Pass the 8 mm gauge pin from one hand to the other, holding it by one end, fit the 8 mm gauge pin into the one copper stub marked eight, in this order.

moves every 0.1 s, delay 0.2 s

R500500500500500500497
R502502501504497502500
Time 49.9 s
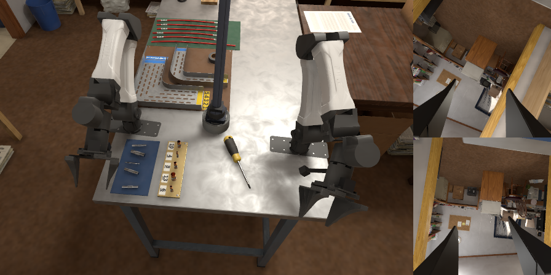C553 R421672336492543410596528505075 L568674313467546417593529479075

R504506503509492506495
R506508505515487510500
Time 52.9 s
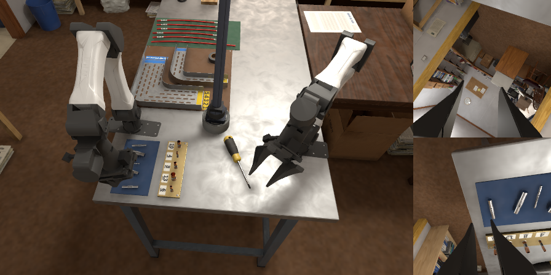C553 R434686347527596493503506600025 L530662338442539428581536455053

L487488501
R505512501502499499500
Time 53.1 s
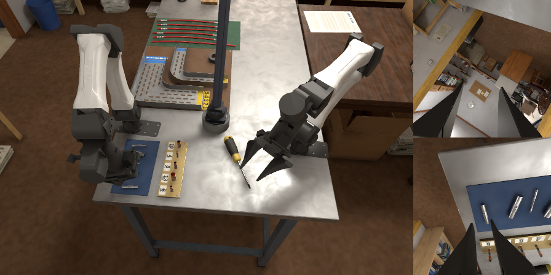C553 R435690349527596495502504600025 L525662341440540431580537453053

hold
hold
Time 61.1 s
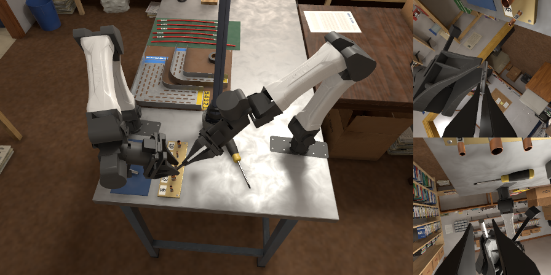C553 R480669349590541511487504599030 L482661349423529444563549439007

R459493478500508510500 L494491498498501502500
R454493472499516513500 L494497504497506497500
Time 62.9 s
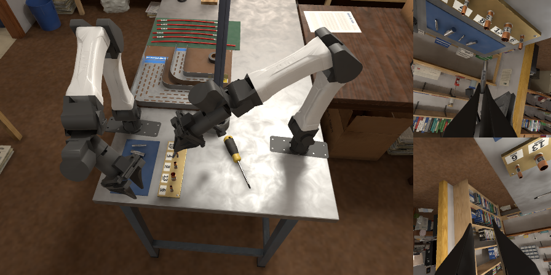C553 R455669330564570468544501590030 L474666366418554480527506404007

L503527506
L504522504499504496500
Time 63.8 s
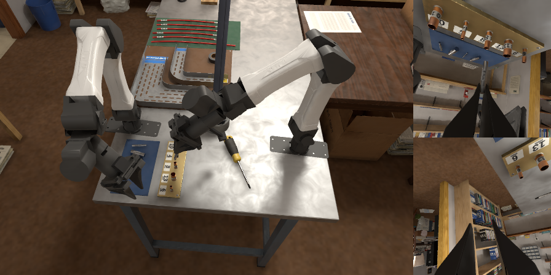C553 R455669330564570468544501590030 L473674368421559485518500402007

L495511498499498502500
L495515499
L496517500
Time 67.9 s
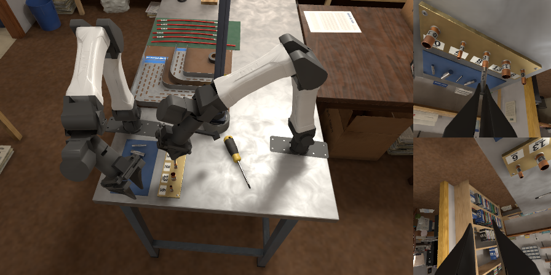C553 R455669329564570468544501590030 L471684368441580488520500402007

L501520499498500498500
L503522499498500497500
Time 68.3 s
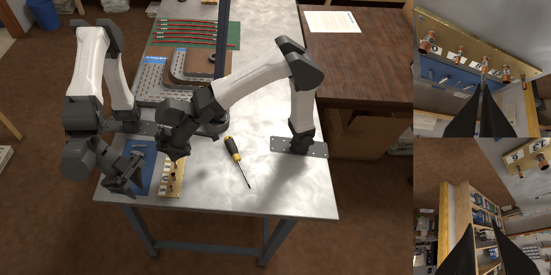C553 R455669329564570468544501590030 L470686368442581487521499402007

L510524501
hold
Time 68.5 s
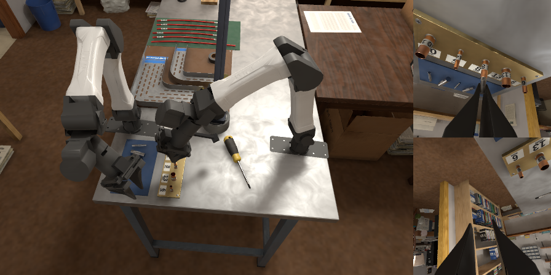C553 R455669329564570468544501590030 L470688368442581487521499402007

hold
L503507500499500498500
L498496499500500501519
L496493499500500502500
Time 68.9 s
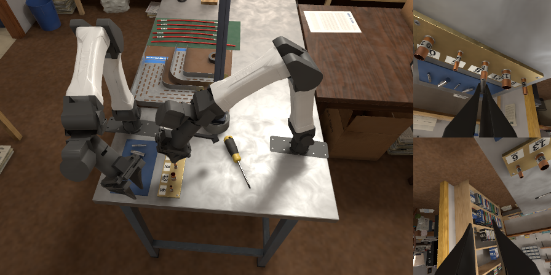C553 R455669329564570468544502590030 L470688368442581487521499402007

hold
hold
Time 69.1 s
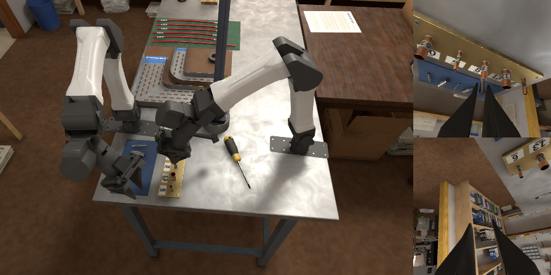C553 R455669329564570468544502590030 L470688368442581487521499402024

L497492500
L500485500
L505477501500500501500
L510468502
L515460503500500500500
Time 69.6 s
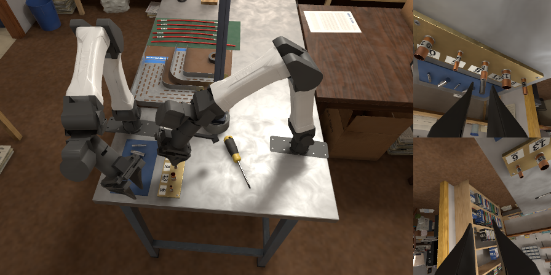C553 R455669329564570468544502590030 L470688368442581487521499402026

L523457506500500500500
L532459508500500499500
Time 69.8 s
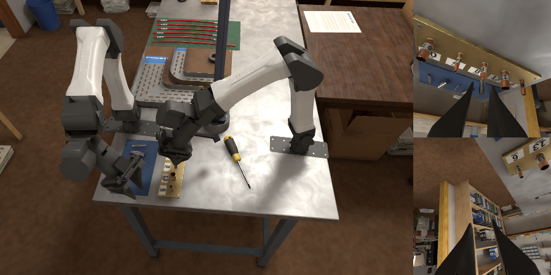C553 R455669329564570468544502590030 L472687368444582488521499402026

L536461508500499499500
L536465507499498499500
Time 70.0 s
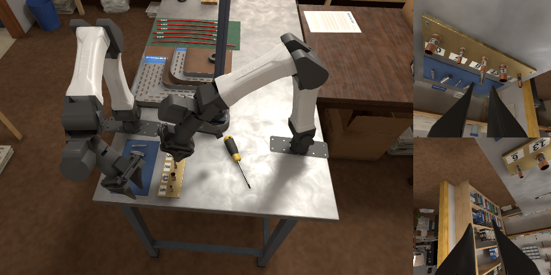C553 R455669329564570468544502590030 L474682369443581487521499402026

L532472506499498500500
L526481505
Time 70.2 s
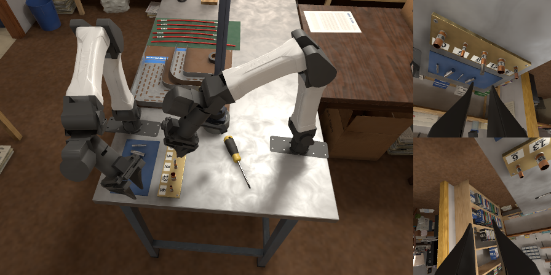C553 R455669329564570468544502590030 L477676370442580487521499402026

L520491504
L515497503
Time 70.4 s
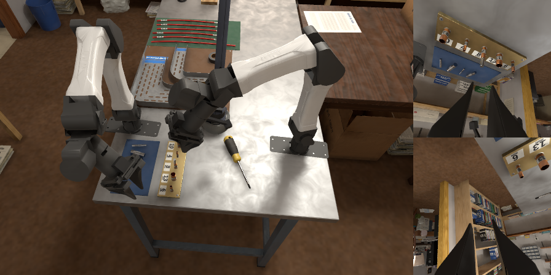C553 R455669329564570468544502590030 L480671370440579486521499402026

hold
hold
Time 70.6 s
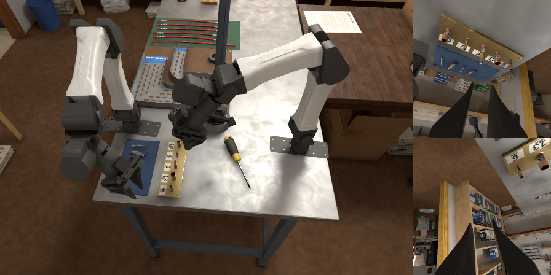C553 R455669329564570468544502590030 L482669370440579486521499402026

hold
hold
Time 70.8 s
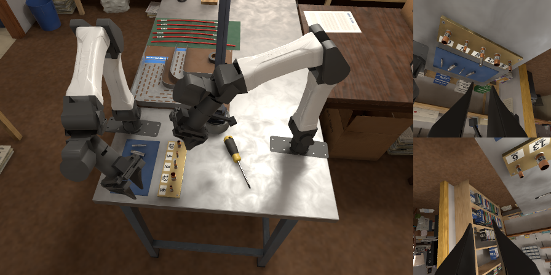C553 R455669329564570468544502590030 L483669370441580486521499402026

hold
hold
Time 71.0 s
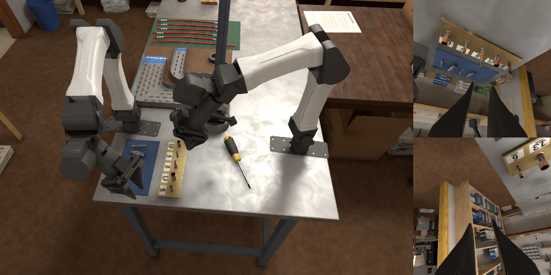C553 R455668329564570468544502590030 L483670370442580486521499402026

hold
hold
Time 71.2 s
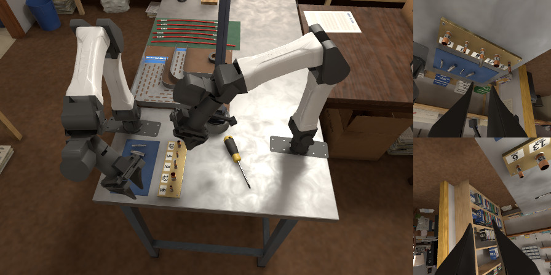C553 R455668329564570468544502590030 L483670370442580486521499402026

hold
hold
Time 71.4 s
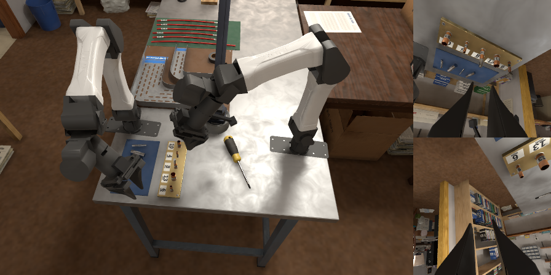C553 R455668329564570468544502590030 L483670370442580486521499402026

hold
hold
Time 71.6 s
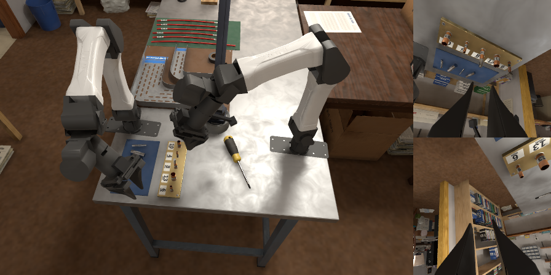C553 R455668329564570468544502590030 L483670370442580486521499402026

done
